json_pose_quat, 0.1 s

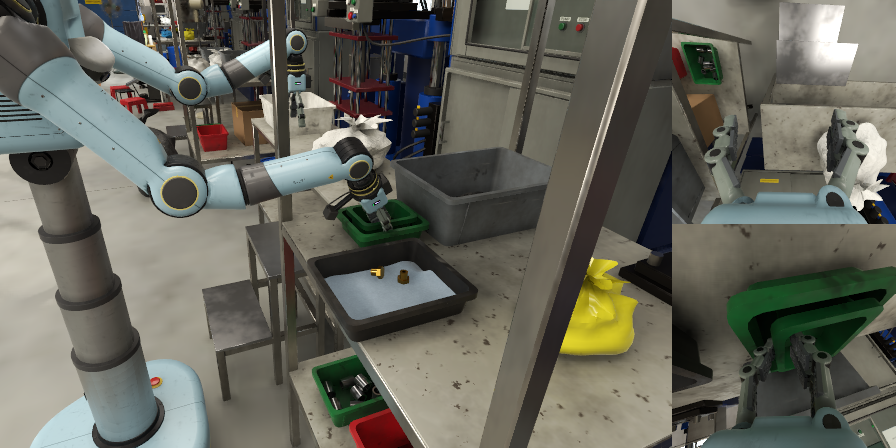R 673 -248 37, 50 24 -83, -5 97 25, 17. L 615 241 166, 0 0 -100, 0 100 0, 104. Camera 226 -1023 497, 34 82 -46, 93 -38 1
{"right": {"position": [0.673, -0.248, 0.037], "rotation": [0.259, 0.011, 0.957, 0.129], "gripper": 0.017}, "left": {"position": [0.615, 0.241, 0.166], "rotation": [0.000, 0.000, -1.000, 0.000], "gripper": 0.104}}

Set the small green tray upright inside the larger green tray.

{"right": {"position": [0.671, -0.249, 0.044]}}
